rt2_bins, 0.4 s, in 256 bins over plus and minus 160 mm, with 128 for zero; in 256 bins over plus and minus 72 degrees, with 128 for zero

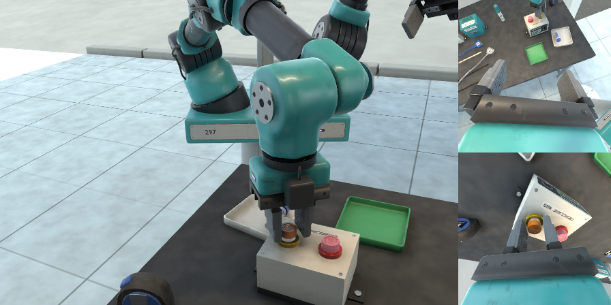R 792 27 98, 0 1 -100, -29 96 1, 31. L 485 302 314, 67 -50 -55, -71 -66 -26, 94. Camera 1275 -5 450, -89 -8 -44, -7 100 -5

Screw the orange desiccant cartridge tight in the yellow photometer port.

0 128 128 128 128 128 129 255 128 128 128 128 128 128 0
